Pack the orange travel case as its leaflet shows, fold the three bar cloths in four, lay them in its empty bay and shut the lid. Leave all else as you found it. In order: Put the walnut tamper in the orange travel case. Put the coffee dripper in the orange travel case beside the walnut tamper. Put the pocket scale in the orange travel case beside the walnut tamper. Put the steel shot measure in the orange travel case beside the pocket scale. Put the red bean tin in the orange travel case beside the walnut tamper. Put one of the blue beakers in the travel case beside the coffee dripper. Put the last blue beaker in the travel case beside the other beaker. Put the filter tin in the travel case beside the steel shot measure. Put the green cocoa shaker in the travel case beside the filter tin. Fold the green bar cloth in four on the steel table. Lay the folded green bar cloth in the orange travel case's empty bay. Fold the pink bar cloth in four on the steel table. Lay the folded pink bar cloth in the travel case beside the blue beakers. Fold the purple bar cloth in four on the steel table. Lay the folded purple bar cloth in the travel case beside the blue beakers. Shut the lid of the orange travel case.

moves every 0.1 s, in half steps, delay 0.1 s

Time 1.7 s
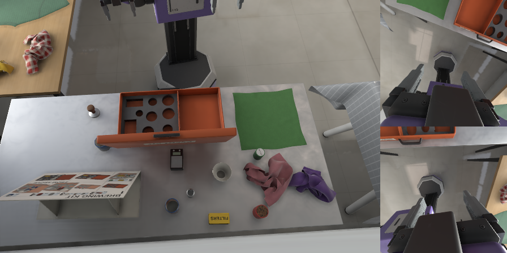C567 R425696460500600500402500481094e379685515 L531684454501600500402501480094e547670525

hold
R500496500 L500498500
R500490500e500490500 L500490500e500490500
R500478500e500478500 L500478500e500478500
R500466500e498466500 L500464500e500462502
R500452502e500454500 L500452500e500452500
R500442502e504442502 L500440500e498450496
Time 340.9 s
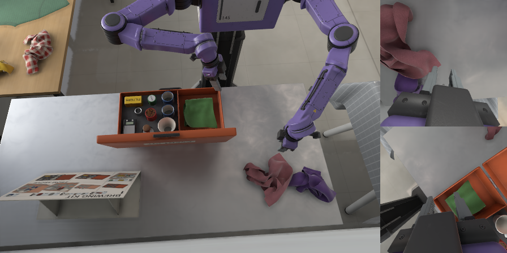C567 R528733398536592485460500408050e427680428 L592763336500600501528499596032e628680406

L505520466498506500500
L502512480
hold
hold
hold
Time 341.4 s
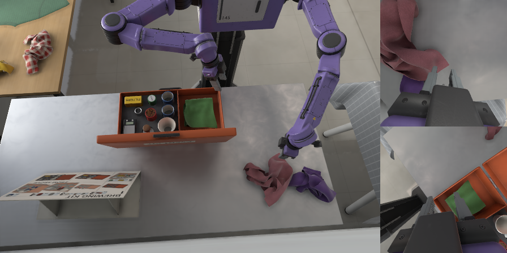C567 R528733398536592485460500408050e427680428 L593765331500600500530500595032e622684405

hold
hold
hold
hold
L498500500
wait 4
L500506500
L500514500
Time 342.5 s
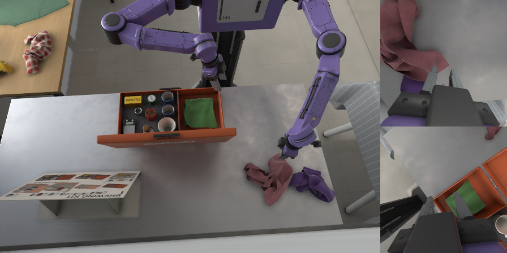C567 R528733398536592485460500408050e427680428 L592765331500600500530500595032e622684405

L500526500
L500536498
L500542498
L500542498
L500536498
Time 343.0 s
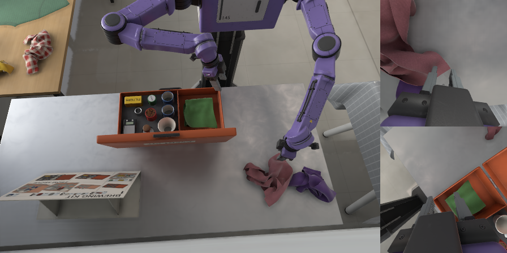C567 R528733398536592485460500408050e427680428 L592772331500600500530500595032e619688405

L502528498
L500518500
hold
hold
hold
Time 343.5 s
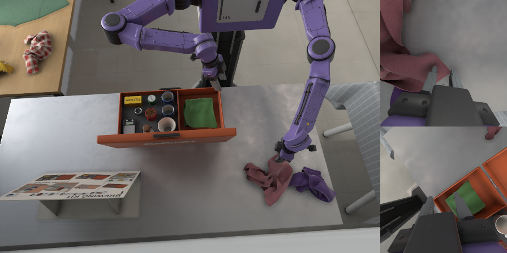C567 R528733398536592485460500408050e427680428 L592776331500600500530500595032e616691405

hold
L502502500
L502504500
L502506500
L500506500500500498495
L498508498
L498508498500500500495
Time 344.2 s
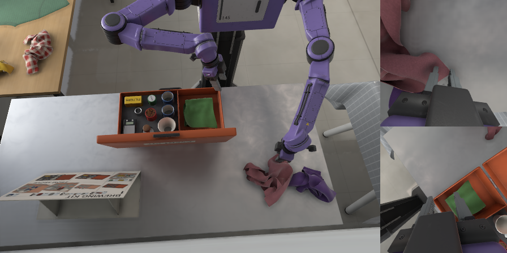C567 R528733398536592485460500408050e427680428 L592777330500600500530500595027e615692405

L498508496
L498506496500500500495
L498506496
L498506496500500500495
L498506496
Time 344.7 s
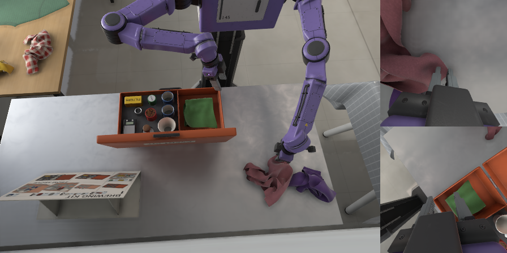C567 R528732398536592485460500408050e427680428 L592778330500600500530500595012e613694405

L498506496500500500496
L498506496
L500506496500500500497
L498506496
L498506496
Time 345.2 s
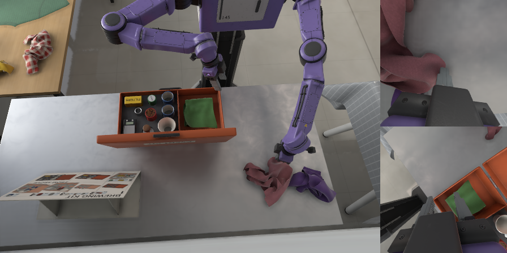C567 R528732398536592485460500408050e427680428 L592777329500600500530500595000e610695406

hold
hold
hold
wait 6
L500498500
L502492500
